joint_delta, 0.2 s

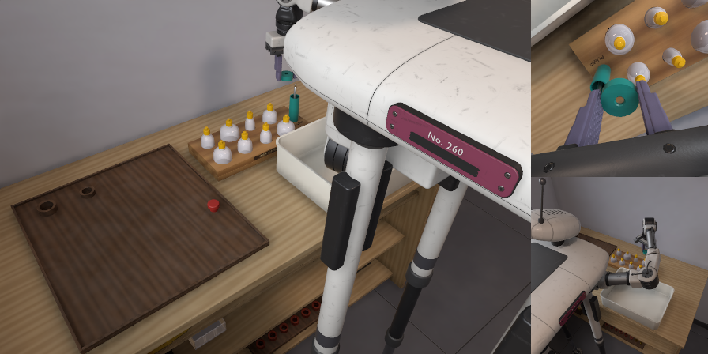R joints 77 101 -77 104 105 -99 -132, 676 -189 967, 0 0 -100, 31 95 0, 37. Torso joints 566. Base. Camera -170 538 1528, 60 -47 -64, -61 -79 1

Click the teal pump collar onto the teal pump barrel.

R513502476459487515441489 B500500500
